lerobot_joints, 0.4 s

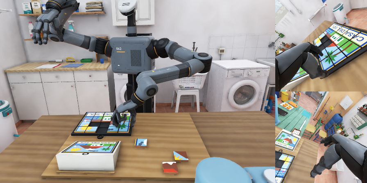R joints 92 79 -51 112 87 -92 55, 563 -200 453, 0 0 -100, 100 0 0, 96, tips 17 -13 122, 29 106 123, 6 107 125, -18 107 121. L joints 51 66 -59 111 95 -47 -31, 541 111 60, 3 -5 -100, -24 97 -6, 56, tips 17 -10 124, 27 -82 125, 6 -82 125, -13 -41 58. Torso joints 716. Base. Camera 1251 410 497, -90 -29 -34, -29 96 -3
{"right_j1.pos": 92.3, "right_j2.pos": 78.9, "right_j3.pos": -51.3, "right_j4.pos": 111.6, "right_j5.pos": 87.0, "right_j6.pos": -92.0, "right_j7.pos": 54.8, "right_grip.pos": 100, "right_thumb_x.pos": 16.8, "right_thumb_y.pos": -12.7, "right_thumb_z.pos": 121.9, "right_index_x.pos": 29.1, "right_index_y.pos": 106.0, "right_index_z.pos": 123.5, "right_middle_x.pos": 5.6, "right_middle_y.pos": 107.0, "right_middle_z.pos": 124.6, "right_ring_x.pos": -18.0, "right_ring_y.pos": 106.8, "right_ring_z.pos": 121.1, "left_j1.pos": 51.0, "left_j2.pos": 66.0, "left_j3.pos": -59.4, "left_j4.pos": 111.1, "left_j5.pos": 95.5, "left_j6.pos": -47.1, "left_j7.pos": -30.8, "left_grip.pos": 58, "left_thumb_x.pos": 16.7, "left_thumb_y.pos": -9.7, "left_thumb_z.pos": 123.5, "left_index_x.pos": 26.8, "left_index_y.pos": -82.3, "left_index_z.pos": 124.7, "left_middle_x.pos": 5.6, "left_middle_y.pos": -82.3, "left_middle_z.pos": 124.9, "left_ring_x.pos": -13.4, "left_ring_y.pos": -41.4, "left_ring_z.pos": 58.0, "t1.pos": 716.0, "forward.pos": 0.0, "left.pos": 0.0, "turn_left.pos": 0.0}

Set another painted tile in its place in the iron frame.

{"right_j1.pos": 92.3, "right_j2.pos": 78.9, "right_j3.pos": -51.3, "right_j4.pos": 111.6, "right_j5.pos": 87.0, "right_j6.pos": -92.0, "right_j7.pos": 54.8, "right_grip.pos": 100, "right_thumb_x.pos": 16.8, "right_thumb_y.pos": -12.7, "right_thumb_z.pos": 121.9, "right_index_x.pos": 29.1, "right_index_y.pos": 105.9, "right_index_z.pos": 123.5, "right_middle_x.pos": 5.6, "right_middle_y.pos": 107.0, "right_middle_z.pos": 124.6, "right_ring_x.pos": -18.0, "right_ring_y.pos": 106.8, "right_ring_z.pos": 121.1, "left_j1.pos": 49.9, "left_j2.pos": 68.7, "left_j3.pos": -54.2, "left_j4.pos": 101.9, "left_j5.pos": 105.7, "left_j6.pos": -54.1, "left_j7.pos": -43.8, "left_grip.pos": 59, "left_thumb_x.pos": 16.8, "left_thumb_y.pos": -9.3, "left_thumb_z.pos": 123.5, "left_index_x.pos": 26.5, "left_index_y.pos": -83.0, "left_index_z.pos": 124.7, "left_middle_x.pos": 5.6, "left_middle_y.pos": -83.0, "left_middle_z.pos": 124.9, "left_ring_x.pos": -13.3, "left_ring_y.pos": -40.8, "left_ring_z.pos": 66.0, "t1.pos": 716.0, "forward.pos": 0.0, "left.pos": 0.0, "turn_left.pos": 0.0}
